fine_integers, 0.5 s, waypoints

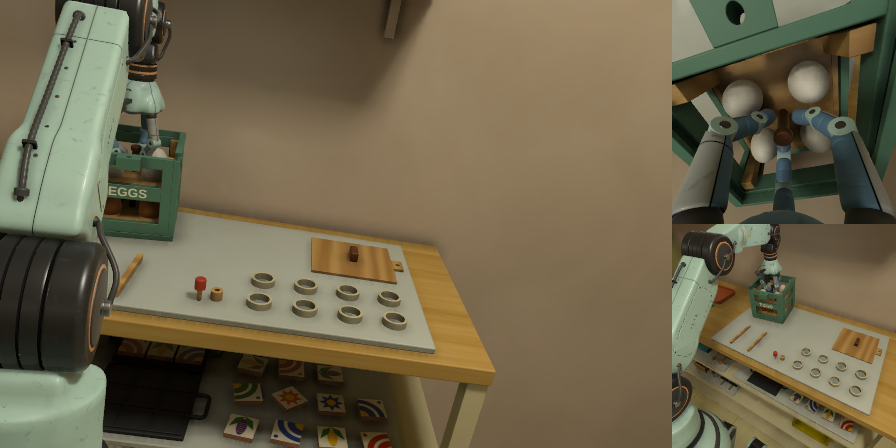R 607 59 147, 2 0 -100, 62 78 1, 23, tips 0 -20 147, 17 9 146, -17 10 146. Base. Camera -518 -192 488, 93 -13 -35, -7 -98 18
60677,5858,14750,10314,29476,105,2341,0,-1974,14658,1719,945,14632,-1720,972,14637,0,0,0

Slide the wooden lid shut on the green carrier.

59808,5775,20331,10480,29534,41,2386,0,-2037,14666,1785,963,14649,-1748,1049,14632,11,-5,-3
